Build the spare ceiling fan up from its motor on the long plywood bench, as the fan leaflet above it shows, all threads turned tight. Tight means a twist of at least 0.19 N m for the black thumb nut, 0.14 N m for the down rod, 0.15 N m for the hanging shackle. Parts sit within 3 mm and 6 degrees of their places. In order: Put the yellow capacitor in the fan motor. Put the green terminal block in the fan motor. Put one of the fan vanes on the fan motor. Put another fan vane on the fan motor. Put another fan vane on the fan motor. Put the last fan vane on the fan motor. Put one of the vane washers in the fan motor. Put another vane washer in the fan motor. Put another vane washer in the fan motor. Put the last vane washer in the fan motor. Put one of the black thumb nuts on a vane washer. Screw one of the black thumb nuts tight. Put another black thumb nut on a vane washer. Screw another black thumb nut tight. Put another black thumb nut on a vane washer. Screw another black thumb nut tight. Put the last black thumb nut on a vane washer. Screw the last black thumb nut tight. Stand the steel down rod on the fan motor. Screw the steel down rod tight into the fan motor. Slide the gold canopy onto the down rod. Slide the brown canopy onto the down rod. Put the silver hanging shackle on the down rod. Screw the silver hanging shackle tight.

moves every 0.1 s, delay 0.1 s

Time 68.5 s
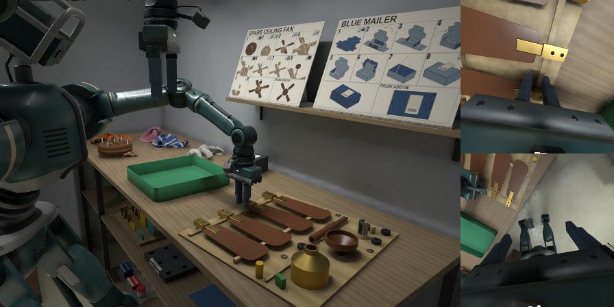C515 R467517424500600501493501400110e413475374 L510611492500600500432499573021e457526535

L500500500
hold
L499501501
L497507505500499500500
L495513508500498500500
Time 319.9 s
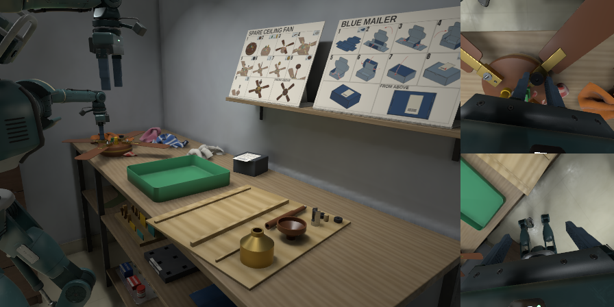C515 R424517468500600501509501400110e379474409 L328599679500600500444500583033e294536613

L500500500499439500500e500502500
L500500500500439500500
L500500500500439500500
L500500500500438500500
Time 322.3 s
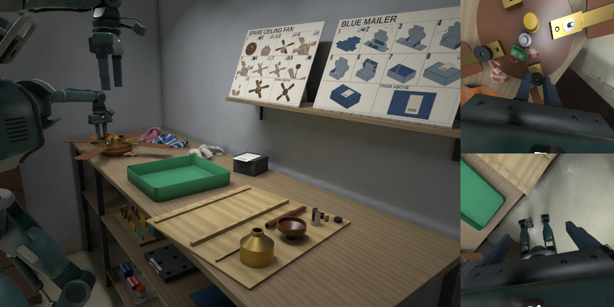C515 R424517468500600501509501400110e379474409 L328599679500600500427500431024e294536613

L500499500500558500500
L500499500501558500500
L500499500501558500500
L500499500500558500500
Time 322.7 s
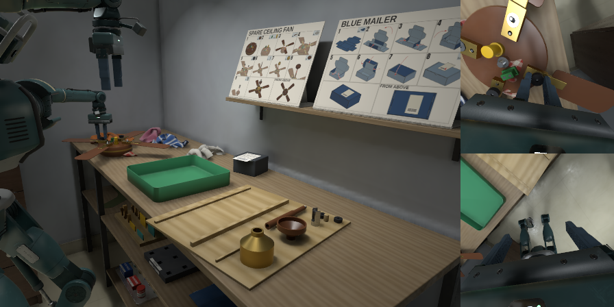C515 R424517468500600501509501400110e379474409 L328599679500600500402500520024e294536612

L500499500500558500500
L500499500500558500500e499504500
L500499500500558500500
L500499500501558500500
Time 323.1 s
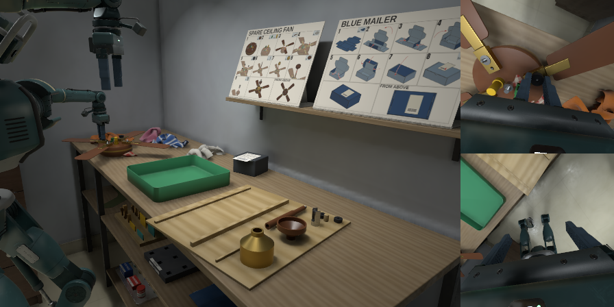C515 R424517468500600501509501400110e379474409 L328600679500600500451500587024e294537613

L500499500501559500500
L500499500501559500500
L500499500501558500500
L500499500501558500500
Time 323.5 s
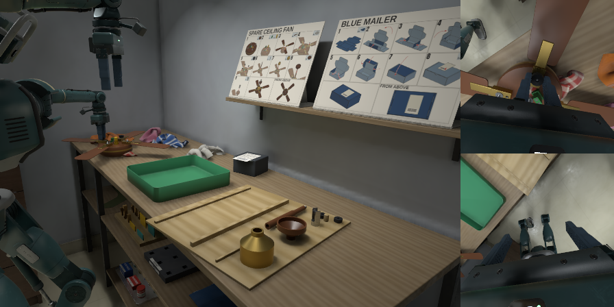C515 R424517468500600501509501400110e379474409 L328600679500600500533500594024e294537613

L500499500501558500500
L500499500501546500500
L500499500501524500500
hold
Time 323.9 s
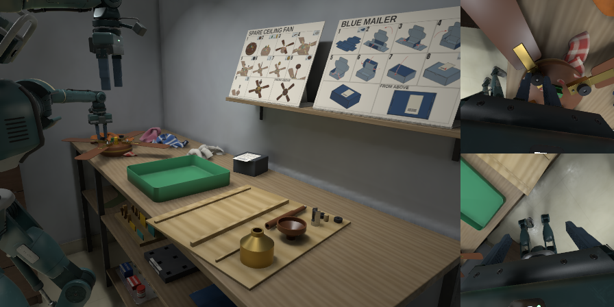C515 R424517468500600501509501400110e379474409 L328600679500600500587500550024e294537613

hold
L500499500500514500500e499503500
L500499500500527500500
L500499500500532500500
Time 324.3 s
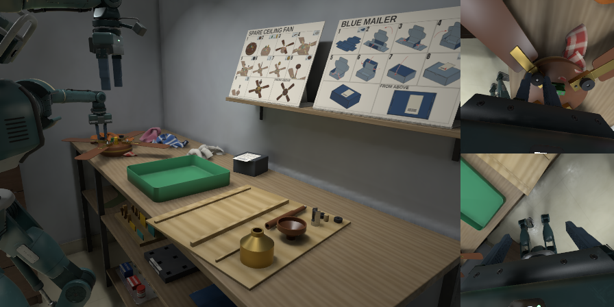C515 R424517468500600501509501400110e379474409 L328600679500600500593500537024e294537613

L500499500500532500500
L500500500500533500500
L500500500500531500500
L500500500500519500500
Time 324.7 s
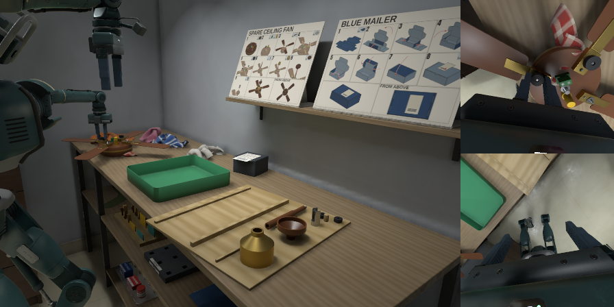C515 R424517468500600501509501400110e379474409 L328599679500600500600500497025e294537613

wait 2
L500500500500501500500
hold
L500500500500501500510
L500500500500501500509
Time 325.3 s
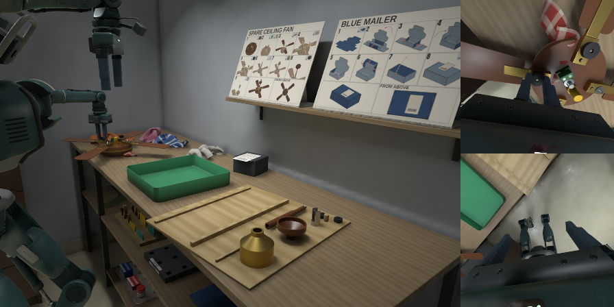C515 R424517468500600501509501400110e379474409 L328599679500600500598500481023e294537613

hold
hold
L500500500500489500500
L500500500500471500500
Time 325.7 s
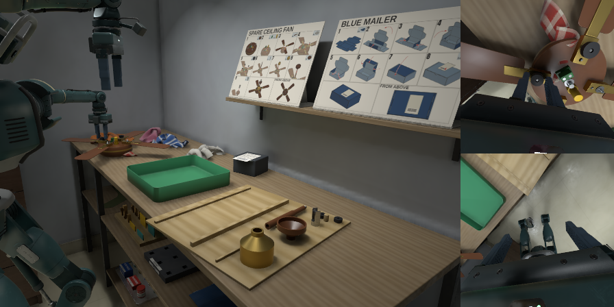C515 R424517468500600501509501400110e379474409 L328599679500600500598500481032e294537613

L500500500500458500500
L500500500500453500500e498502500
L500500500500452500500
L500500500500452500500
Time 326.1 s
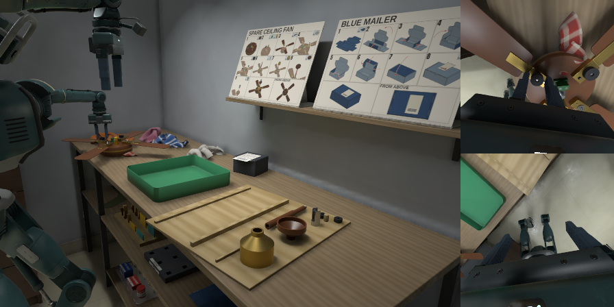C515 R424517468500600501509501400110e379474409 L328599679500600500595500533032e294537613

L500500500500463500468
L500500500500482500500
hold
hold
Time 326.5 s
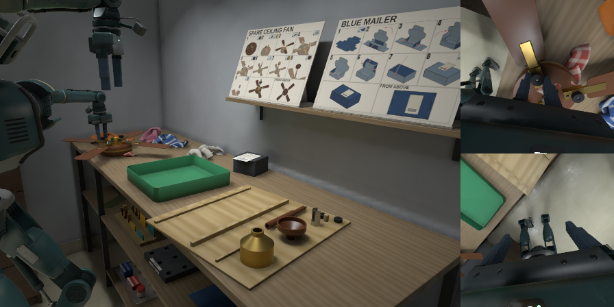C515 R424517468500600501509501400110e379474410 L328599679500600500566500575025e294537613

L500500500500506500500
L500500500500517500500
L501500500500525500500
L501500500500528500500
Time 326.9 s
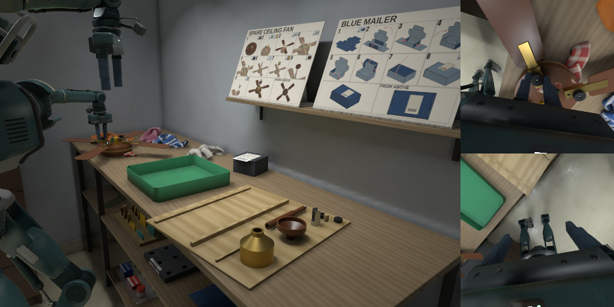C515 R424517468500600501509501400110e379474410 L328599679500600500577500564024e294537613

L500500500500528500500
L500500500500528500500
L500500500500523500500
L500500499500513500500
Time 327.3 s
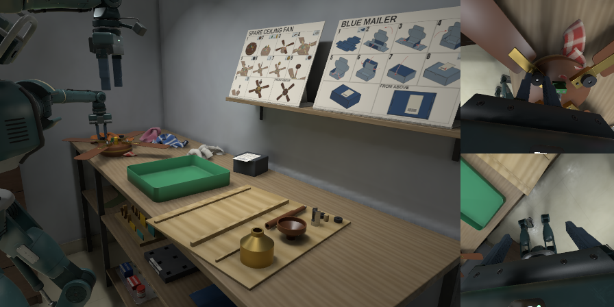C515 R424517468500600501509501400110e379474410 L328599679500600500594500534024e294537613

hold
hold
L500500500500501500510
L500500500500501500508
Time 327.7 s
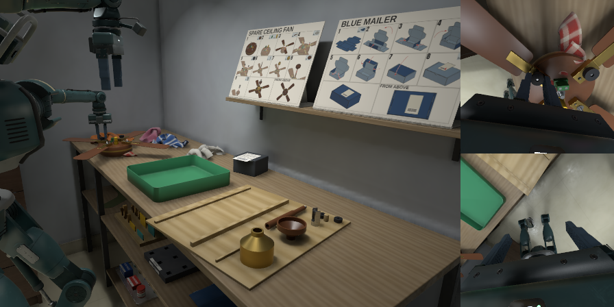C515 R424517468500600501509501400110e379474410 L328599679500600500597500524024e294537613

hold
hold
hold
L500499500
hold
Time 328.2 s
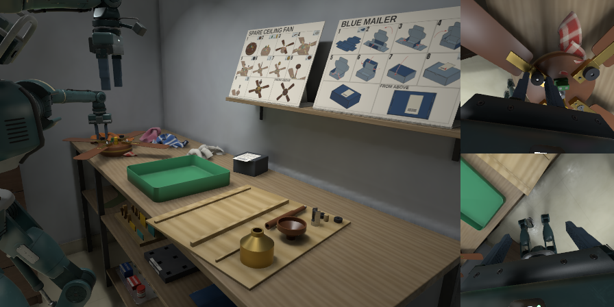C515 R424517468500600501509501400110e379474410 L328599679500600500597500523032e294537613

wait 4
L500501500
hold
L500501500
hold
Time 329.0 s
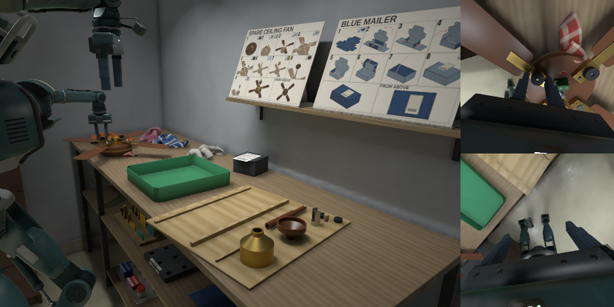C515 R424517468500600501509501400110e379474410 L328600679500600500597500523032e294537613

hold
L500488500
L499477499
L493477494
L485485489
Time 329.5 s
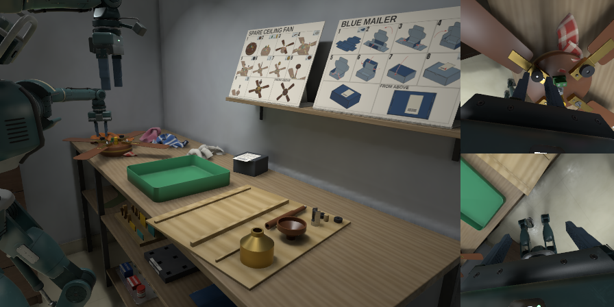C515 R424517468500600501509501400110e379474410 L328595679500600500597500523032e293536612

L474493482e472501484
L467498477e466504478
L469500478e469503477
L476501483e478499482
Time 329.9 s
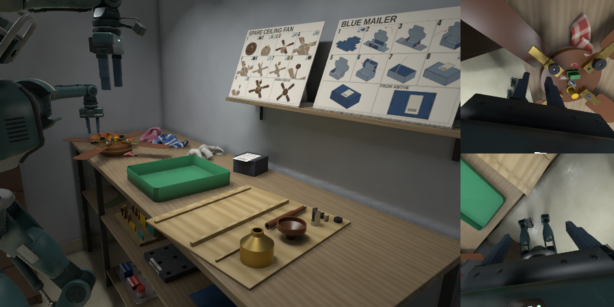C515 R424517468500600501509501400110e379474409 L317591670500600500597500523032e279536603

L488501490
L496500497
hold
hold
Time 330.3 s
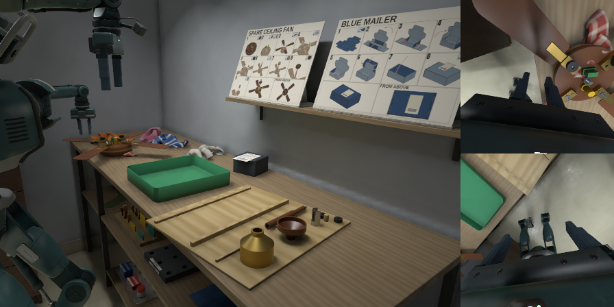C515 R424517468500600501509501400110e379474409 L312591667500600500597500523032e276535601

B501499499
B506496490
B515489473
B524481455
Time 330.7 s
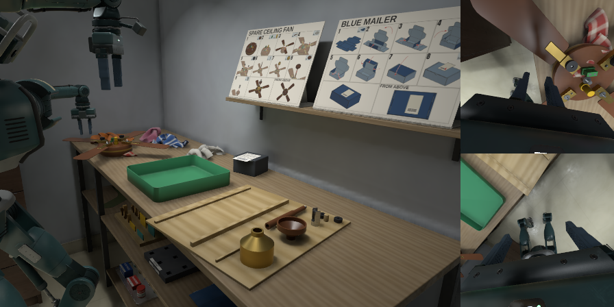C515 R425516465500600501507501400110e379474406 L317591666500600500598500521032e283535601

L502498498 B531475442
B534472437
B534473439
B529477447
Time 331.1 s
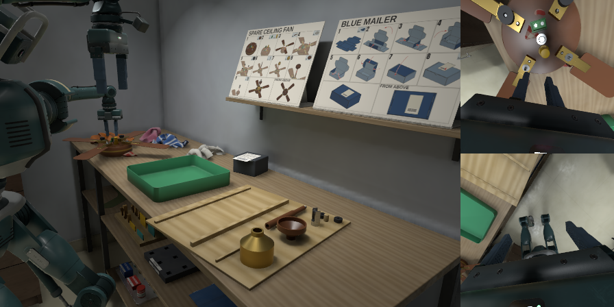C515 R434517437500600501490501401110e378474386 L362591654500600500600500504032e319535595

B521484461
B510492480
B506497489
B512495480
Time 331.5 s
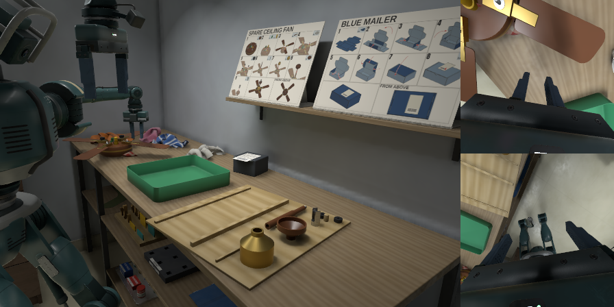C515 R437517421500600501480501402110e377474378 L386591643500600500600500495032e334535591

B525490462
B536486446
B541483437
B541483437
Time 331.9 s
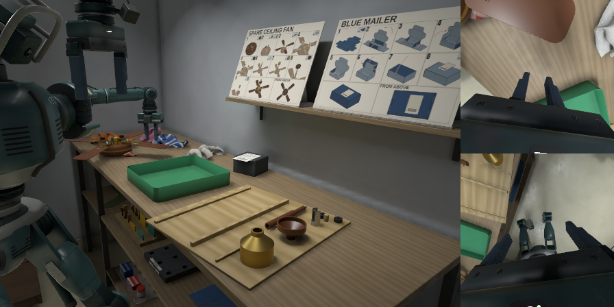C515 R441517403500600501468501405110e376474366 L417591630500600500598500482032e363535583

B536485444
B528488457
B516493474
B508498488
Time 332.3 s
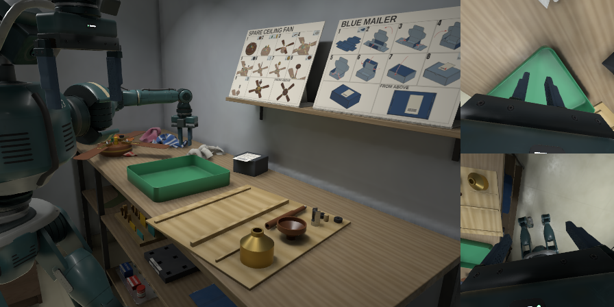C515 R443517380500600501454501411110e373474354 L454591608500600500595500468032e389535571

B510500484
B522498468
B534496450
B542495439
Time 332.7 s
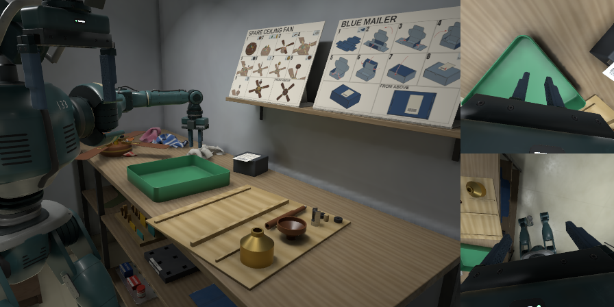C515 R443516372501600500448501414110e372474350 L469591598500600500592500461032e407535564

B543495436
B540495441
B532496452
B521498469
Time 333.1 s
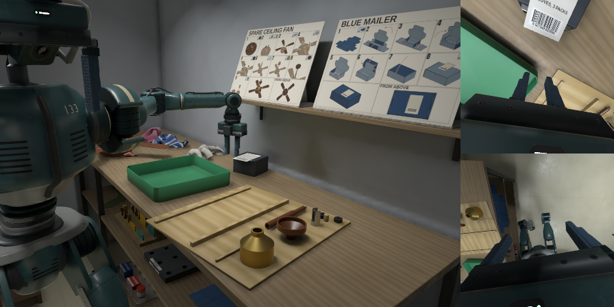C515 R442517348501600501434501425110e368474340 L509591566500600500584500445032e439535545

B508499487
hold
hold
hold
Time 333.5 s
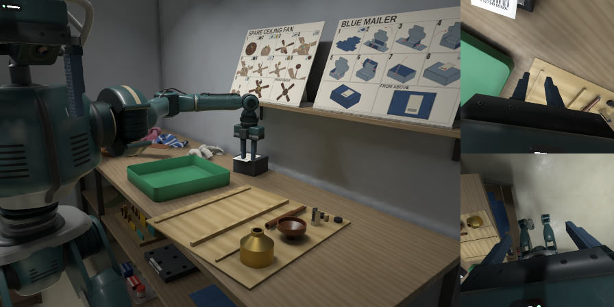C515 R441516343501600501431501428110e367474339 L516591559500600500582500442032e443535542

hold
hold
hold
L511500487500495500500
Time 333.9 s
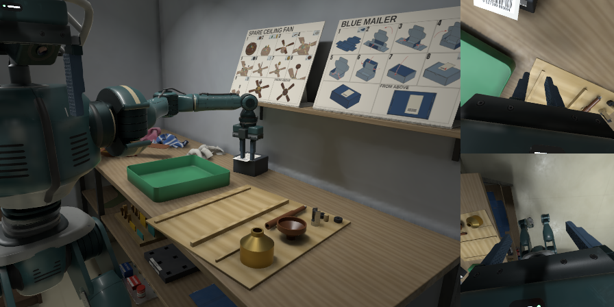C515 R441517343501600500431501428110e367474339 L516591559500600500582500442032e443535542

L522500473500489500508
L532500461500484500500
L536500456500481500500
L539500453500480500500
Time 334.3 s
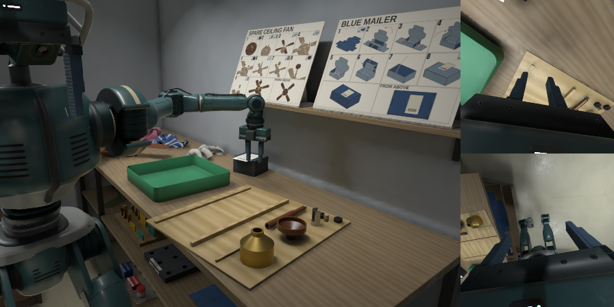C515 R441517343501600500431501428110e367474339 L526591547500600500591500458040e453535540

L539500452500480500500
L539500452499480500500
L539500452499480500500
L539500452500480500500
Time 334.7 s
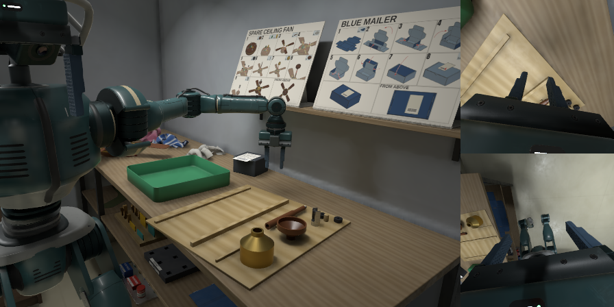C515 R441517343501600500431501428110e367474339 L543591527500600500599500486040e471535533

L539500452500480500500
L539502453500479500500
L538505454500480499500
L534511458500483499500
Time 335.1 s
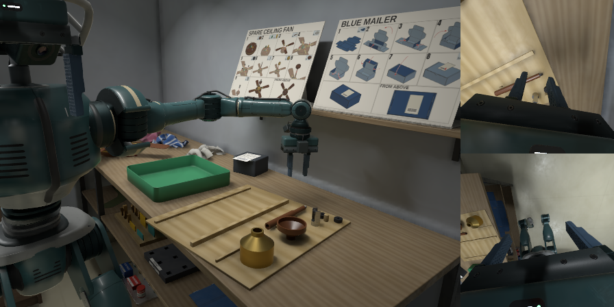C515 R441517343501600500431501428110e367474339 L557591509499600500599501512040e485536524

L529516464500485500500
L523524472500488500500
L518531479500491500500
L512533487500494499500e512507482
